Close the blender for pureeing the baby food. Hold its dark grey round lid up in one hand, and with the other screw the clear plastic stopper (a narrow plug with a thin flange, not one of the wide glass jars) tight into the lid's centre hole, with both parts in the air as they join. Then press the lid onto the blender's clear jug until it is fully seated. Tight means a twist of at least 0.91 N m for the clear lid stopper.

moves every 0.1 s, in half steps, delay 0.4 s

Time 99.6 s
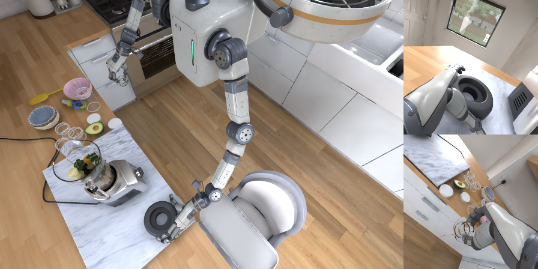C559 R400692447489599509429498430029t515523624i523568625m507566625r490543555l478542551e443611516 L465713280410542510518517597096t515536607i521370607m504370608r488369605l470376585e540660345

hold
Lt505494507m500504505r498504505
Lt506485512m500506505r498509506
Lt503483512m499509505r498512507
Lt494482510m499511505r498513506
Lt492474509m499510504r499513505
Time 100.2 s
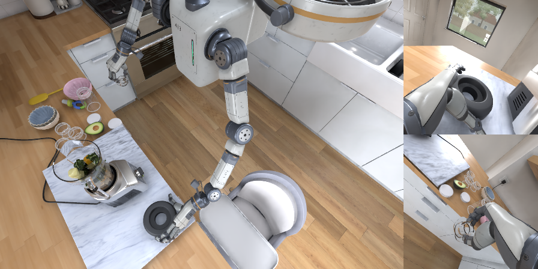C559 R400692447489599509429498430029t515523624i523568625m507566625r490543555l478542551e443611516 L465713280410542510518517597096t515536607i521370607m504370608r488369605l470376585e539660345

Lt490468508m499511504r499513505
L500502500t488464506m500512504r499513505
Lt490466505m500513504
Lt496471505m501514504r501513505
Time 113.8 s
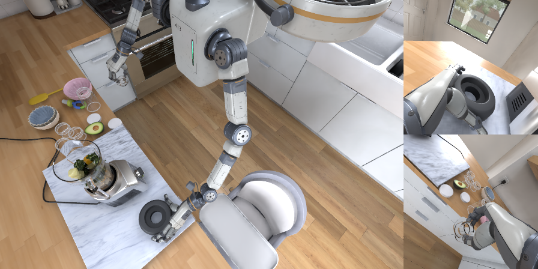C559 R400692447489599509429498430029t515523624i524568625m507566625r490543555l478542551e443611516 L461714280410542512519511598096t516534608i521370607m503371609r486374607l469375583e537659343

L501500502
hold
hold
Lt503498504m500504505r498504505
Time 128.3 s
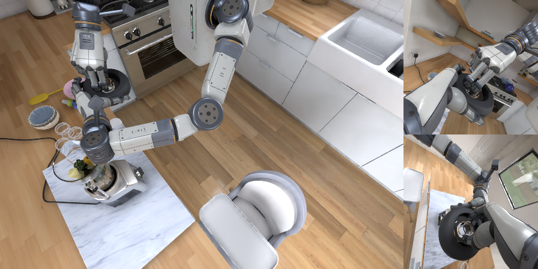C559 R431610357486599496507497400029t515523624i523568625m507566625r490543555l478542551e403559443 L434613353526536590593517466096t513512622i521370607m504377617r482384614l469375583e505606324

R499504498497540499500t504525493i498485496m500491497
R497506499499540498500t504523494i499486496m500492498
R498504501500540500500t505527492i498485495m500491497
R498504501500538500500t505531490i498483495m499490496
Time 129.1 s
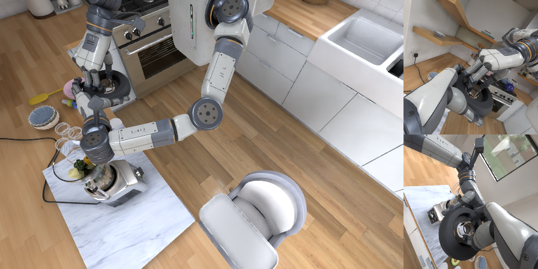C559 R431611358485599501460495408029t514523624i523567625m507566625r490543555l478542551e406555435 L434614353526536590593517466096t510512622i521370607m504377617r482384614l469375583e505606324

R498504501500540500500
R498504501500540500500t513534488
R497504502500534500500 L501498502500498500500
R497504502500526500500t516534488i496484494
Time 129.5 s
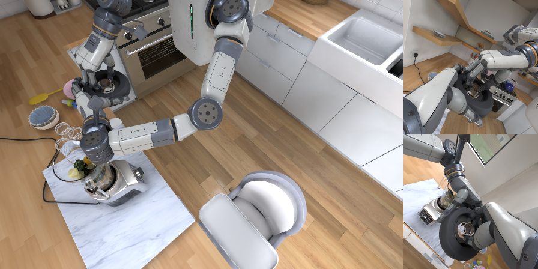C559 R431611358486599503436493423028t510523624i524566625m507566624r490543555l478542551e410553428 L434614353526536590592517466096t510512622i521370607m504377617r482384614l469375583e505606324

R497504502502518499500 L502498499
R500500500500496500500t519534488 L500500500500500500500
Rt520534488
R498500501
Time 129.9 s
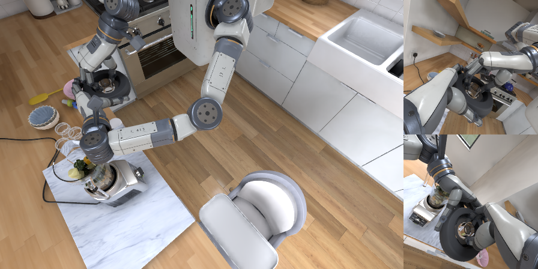C559 R431611358487599505418492443027t506524624i525565625m507566624r490543555l478542551e414552420 L434614354527536589592516466096t509512621i521370607m504377617r482383614l469375583e505606324

Rt520535487 Lr503505502
Lt503478505
R499500498502498499500 Lr503504501
R500500500502486499500
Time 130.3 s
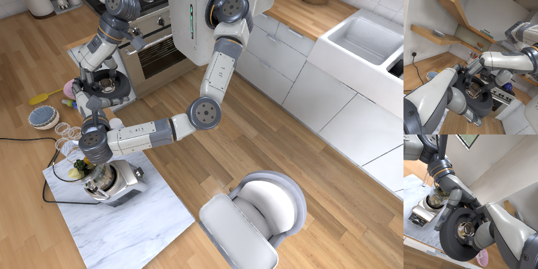C559 R431611358486599505420492441027t508523624i524565625m506566624r490543555l478542551e414552420 L434614354528536589592516465096t508512621i521370607m505376617r482387615l469375583e504605324

R500498500502476499500t521535486i496483494 Lt503479505r503504501
R500498500502472499500 Lm498515504r503503501
R502496499502474499500
R503496498499478498500
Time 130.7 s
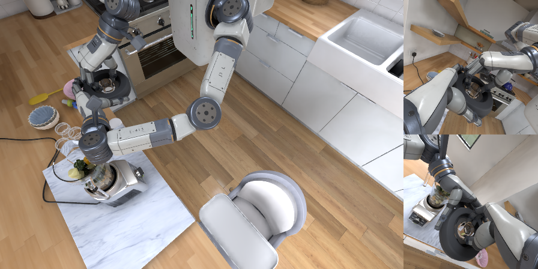C559 R431611358486599506421492439027t509523624i524566625m507566624r490543555l478542551e414552421 L434614354528536589592516464096t508511621i521370607m506376617r482387615l469375583e504605324

R503496498499484498500t514534487
hold
R502498496499498498500
hold
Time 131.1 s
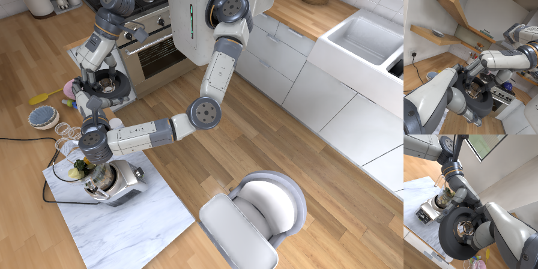C559 R431610358485599504435494424028t516523624i523568625m506565624r490543555l478542551e411552426 L434614354528536589592516464096t508511621i521370607m506376617r483387615l469375583e504605324

Rt510534487
hold
hold
R502496499500492500500
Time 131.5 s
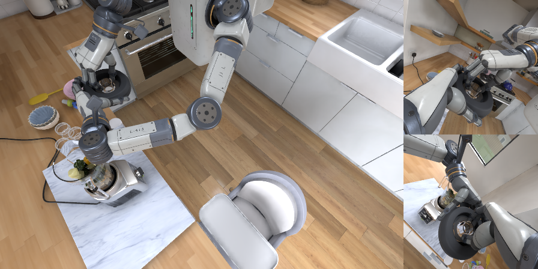C559 R431610358485599504440494420028t517523624i522568625m506565624r490543555l478542551e409553428 L434614354528536589592517464096t508511621i521370607m506376617r483387615l469375583e504605324

R502494499500486500500
R500494500500484500500t509534488
R500492500499486498500
R502492499499490498500t506533488
R502494499500494500500
Rt504533488m500490496
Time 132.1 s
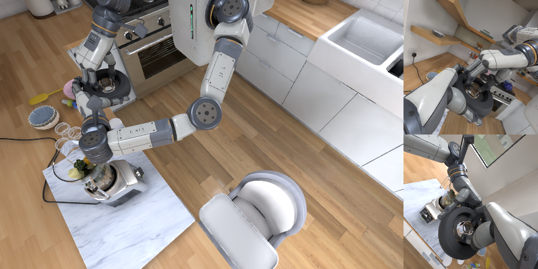C559 R431610358485599503444494417028t518523624i522568625m506565624r490543555l478542551e409553429 L434613354528536589592517465096t509511621i521370607m506376617r483387615l469375583e504605324

R502494499497498499500
Rt502533488
hold
Rt501525493i499485496m500493497
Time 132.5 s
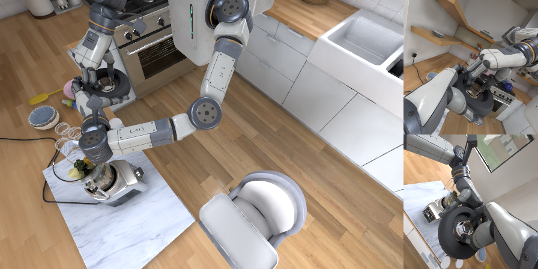C559 R431609359485599503451495413028t520524624i522569625m506564624r490543555l478542551e408554432 L434613354527536589592517465096t510511622i521370607m506376617r483387615l469375583e504605324

R503500498500500500500t501509498i500495499m500497499
R503504498t501499500i500501500m500501500
R503504498501498502500t501497500i500503500m500503500
R506504499502498503500t501496500i499505500m500505500
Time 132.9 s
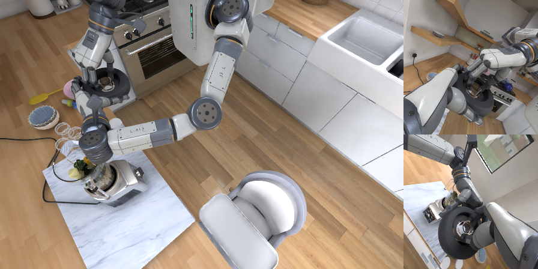C559 R431609359485599502451495413028t519524624i522569625m506565625r490543555l478542551e407554432 L434613354527536589592517465096t511511622i521370607m506376617r483387615l469375583e505605324

R506504499502498503500t498495500i500507500m500509500r500498504l500498504
R506502499505496504500t496497500i501502500m500508500r500499503l500499503
R505500497505496504500t496500500i502499500m500504500r500498507l501498505
R505500497505496504500r500499504
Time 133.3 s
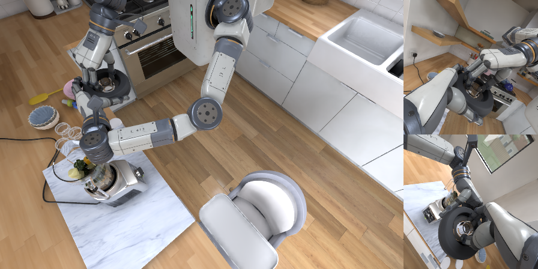C559 R431610359484599503452495413033t519521625i522571626m506567625r490543555l478542551e408554432 L434614354527536589592517465096t511511622i521370607m506376617r483387615l469375583e505606324

Rl500500502
Rm501500501r500500502l500500502 L500498500
Rl501499502
Rr500500502l501499503
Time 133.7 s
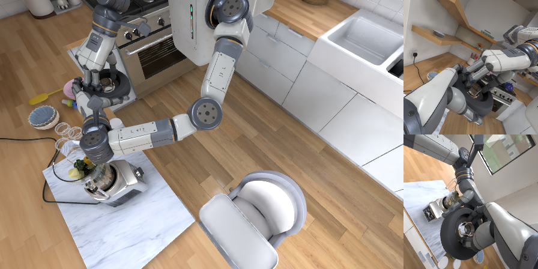C559 R432610358481598505454495411043t516517625i523575626m506575625r490541560l478540554e409553430 L434614354527536589592516465096t510510622i521370607m505376617r483387615l469375583e505606324

Rt499502500i500499500m500499500r500500503l500500502
Rt500506499i500496499m500497499r500500501l500501501
R498502501t500512498i500494499m500494498r500500498l500501498
R497504502498500501500t501513497i500493499m499493498l501500497
Rt499498501i500502501m500501501r500500501l500500501
R497504502t499497501l500500502
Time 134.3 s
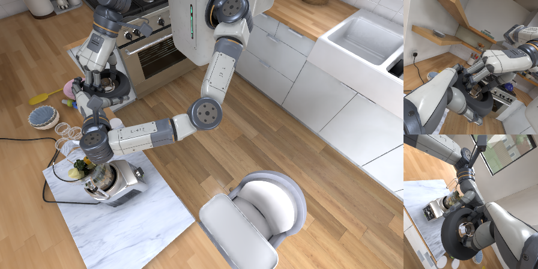C559 R432610358480598506455496411040t515519625i523574626m507574626r490540565l479539559e409553429 L434614354527536589592516466096t510510622i521370607m505376617r482387615l469375583e505606324

R497504502497500499500t499497501i500503501l500500502
Ri500502500m500501500
R498502501
Rt500501499
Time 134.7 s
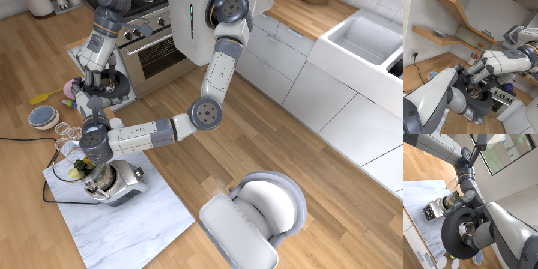C559 R432610358480598505455495411032t516523624i524570625m506571625r490540564l479539558e409553429 L434614354527536589592516466096t510510622i521370607m505376616r482387615l469375583e505606324

hold
Rt500507500i500495500m500496501
Rt500505500m500495500
Rt500499500i500494500m500495500
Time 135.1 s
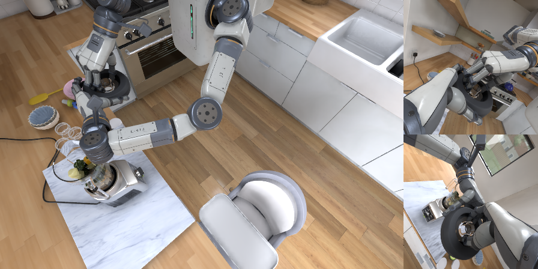C559 R432611358480598503455494411036t515521625i524572625m507572625r490540566l479539559e408553430 L434614354527536589592516466096t509510622i521370607m505376616r482387615l469375583e505606324

Rt500503499i500499499m500498499
Rt501516496i499494498m499494497r500500499l500500499
Rt503529492i499489497m499489496r500500497l500500497
Rt504535488i498484496m499484494l501500497
Rr500500497
Rt503533488i498484495r500500497l501501498
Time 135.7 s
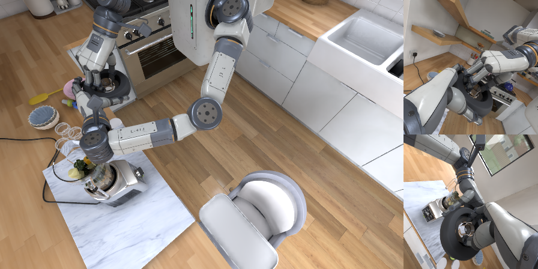C559 R431611358480598503455494411033t515521625i524569626m507569626r490540566l479539559e408553430 L434614354527536589592516465096t509510622i521370607m505376616r482387615l469375583e505606324

Rl500500498
Rr500500497l500500498
Rl500500498 Lt501485504m499512504r502502501
Rr499500497l500501498 Lt500495501m500504501r501501500
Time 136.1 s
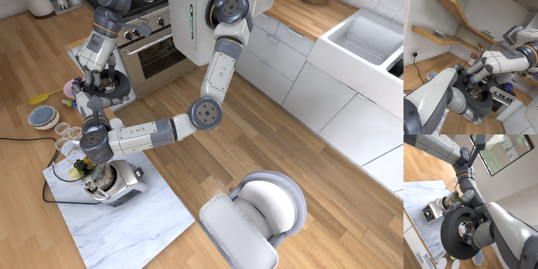C559 R432611358480598503455494411029t515525624i524568625m506568625r491540561l479540555e408553430 L434614354527536589592516466096t509510622i521370607m505376616r482387615l469375583e505606324

Lt500501499m500499499r500499499
Lt500503498m500497497r500497498
Rr500501499l500501498 Lt501505497m500495496r500496497
R500498500 L500498500t503516491m499495493r502488492
R500496500 L500496500t504519489r504487492
R500494500r500502499 L500496496t505516490r506486491
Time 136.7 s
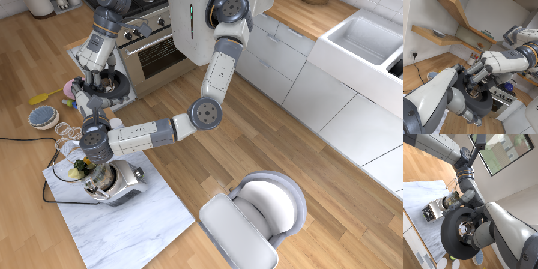C559 R432611358480598504455494411029t515525624i524568625m506569625r490540558l479540553e408554430 L434614354527536589592516466096t509511621i521370607m505374615r482386614l469375583e505606324

R500492500 L496496489t506510493m500500499r504493496
R500492500 L492494482t503505497r502498499
R499494498 L490494474t501503498
R499494498 L487494466r500501501
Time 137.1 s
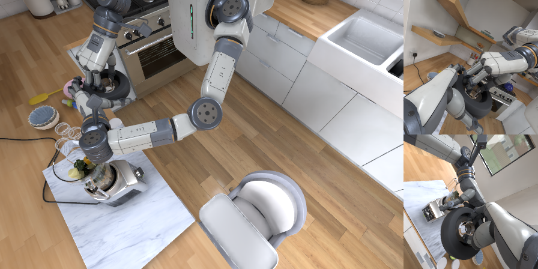C559 R432611359480598504455494411029t515525624i524568625m506569625r490541557l478541551e408553430 L434613354527536589592516465096t511529612i521370607m504369608r485373606l469375583e505605324

R502492499 L488494463503500498500t500501499
R503490501500498500500 L492492470510500497500
R503488501502494499500 L497490479515500498500
R504484500502488499500 L505488488522500499500
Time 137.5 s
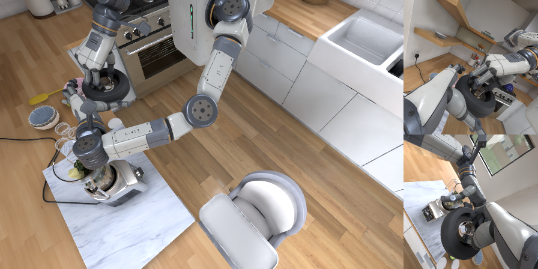C559 R431610358480598504455494411029t515525624i524568625m506569625r490543556l478541551e408553430 L432612349527536589592517466096t515536607i521370607m504369608r487369604l469375583e502603324

R506478499501482497500 L510486494528502496500
R509474500501478497500 L513484499531502494500
R509472500501476497500 L514484501534500495500
R511474499502474496500 L516488500534500495500
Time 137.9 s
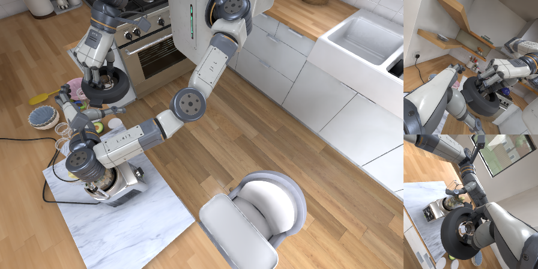C559 R432607358480598504458495409029t515525624i524568625m506569625r490543556l478541551e409552431 L431609343527527592593518467096t515536607i521370607m504369608r487369604l469375583e494600326

R511474499502474496500 L513490499534500495500
R511476499501474497500 L512488500532500496500
R508476498501476497500 L514488504531502494500
R509478500502476496500 L514490508528502496500
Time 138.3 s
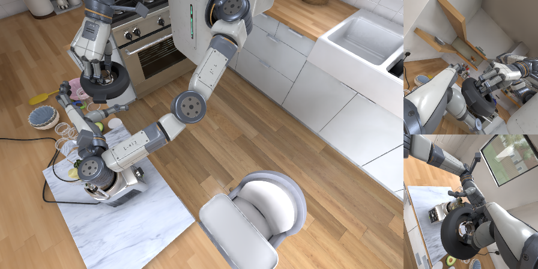C559 R434602358482598501474497404029t515525624i524568625m506569625r490543556l478541551e408551435 L434605343528503596593523472096t515536607i521370607m504369608r487369604l469375583e495603328

R511478499502474496500 L512494514523500496500e533522497
R509480500501476497500 L512494521514500497500
R508482498501480497500 L510496526508500498500
R506486499501486497500 L507496528
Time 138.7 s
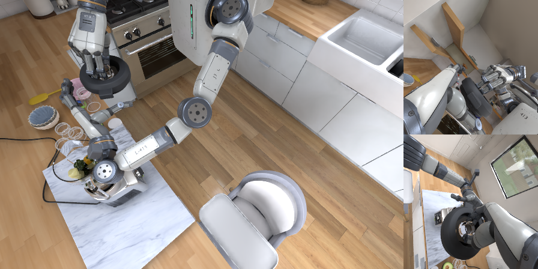C559 R436597358484599499493498400029t515525624i524568625m506569625r490543556l478541551e407552438 L437602343529480594594525476096t515536607i521370607m504369608r487369604l469375583e498610329

R504492500501492497500 L506498527e522504494
R500496500 L504498519e516496491
L502500512e509494492
hold
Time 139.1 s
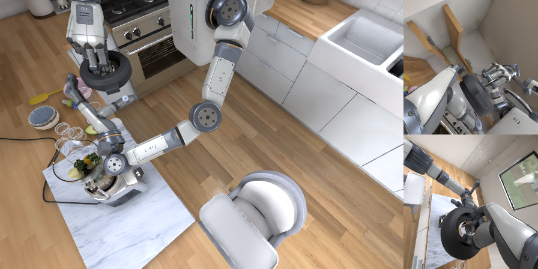C559 R438593357486599498510499400029t515525624i524568625m506569625r490543556l478541551e406553439 L439600348529470591594526479096t515536606i521370607m504369608r487369604l469375583e506614329

hold
hold
L499498503
L499496507
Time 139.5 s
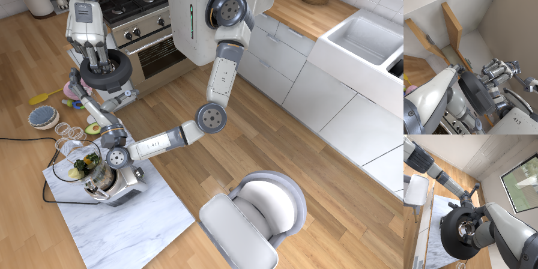C559 R438592357487599498512499401029t515525624i524568625m506569625r490543556l478541551e406553439 L440600351529470591594526479096t515536606i521370607m504369608r487369604l469375583e509614328

L500494509
L501494511
L500496509e505492493
L499496507e502490492
Le501494495
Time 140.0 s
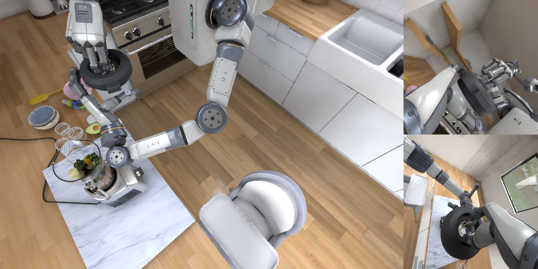C559 R438592357487599498512499401029t515525624i524568625m506569625r490543556l478541551e406553439 L440600352529470591594526479096t515536606i521370607m504369608r487369604l469375583e510614327

hold
hold
hold
Lt505494507m499504505r498504505
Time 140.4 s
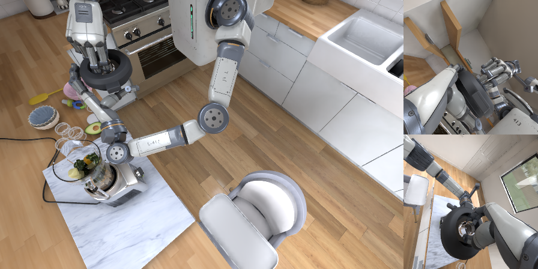C559 R438592357487599498512499401029t515525624i524568625m506569625r490543556l478541551e406553439 L440599354529470591594526479096t515536606i521370607m504369608r487369604l469375583e511613326

Lt506485513m499506506r498509506
Lt504483512m499510505r498512507
Lt494481510m499511505r498513506
Lt492476508m500511505r499513505
Lt494480505m500509504r500513504
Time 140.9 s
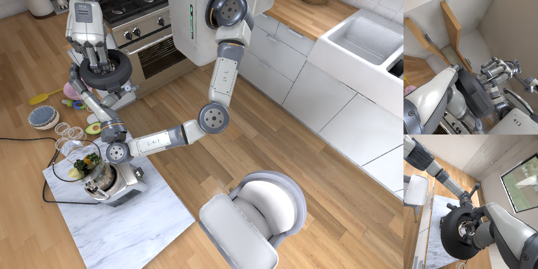C559 R438592357487599498512499401029t515525624i524568625m506569625r490543556l478541551e406553439 L440598354529470591594526479096t516535608i521370607m504370609r487370605l469375583e511613326

Lt493478503m500511504r501513504
Lt492477502r501512503
Lt495479503r501513502
Lt499480504r502513502
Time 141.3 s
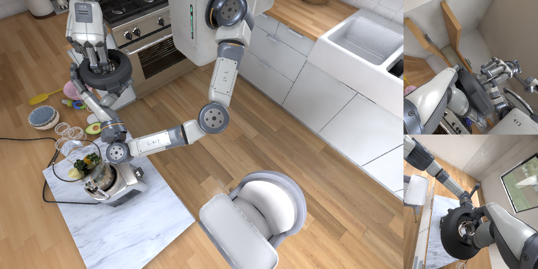C559 R438592357487599498512499401029t515525624i524568625m506569625r490543556l478541551e406553439 L440598354528470591594526479096t515513623i521370607m503380616r484386614l469375583e511613326

R502496499498498501500 Lt499479504m500513503
Lt500479504m500512503
R502498499500500500500i497483495m500485494
R500500500500502500500 L498498501499500498500
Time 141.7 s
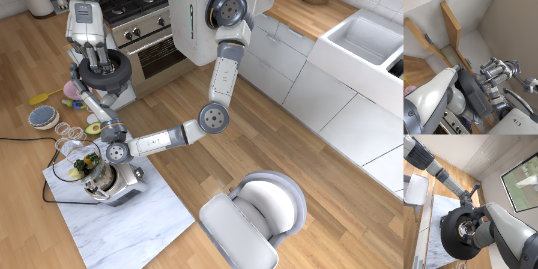C559 R438592357487599498512500401029t515525624i524568625m506568625r490543556l478541551e406553439 L440598354528470591594526479096t510509622i521370607m503379616r484393616l469375583e511613326

R500502500500504500500 L498496501499500494500
R502502499500506500500 L498494501498500492500e510484490
R502504499500510500500 L500494500497500490500e508480486
R502506499499516498500 L498494501500500491500
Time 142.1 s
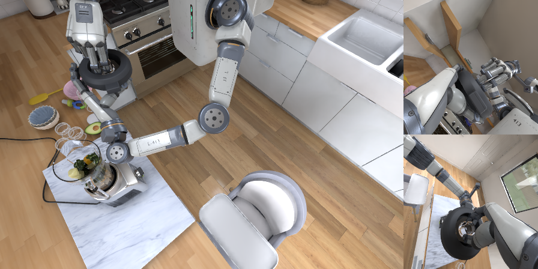C559 R438592357487599498512500401029t515525624i523568625m506568625r490543556l478541551e406553439 L440598354528470591594526479096t514509622i521370607m503380617r485394616l469375583e511613326

R502508499500518500500 L498492501500500491500
R500508500500512500500
R501506502
Rt509534488i499485495 L499494503
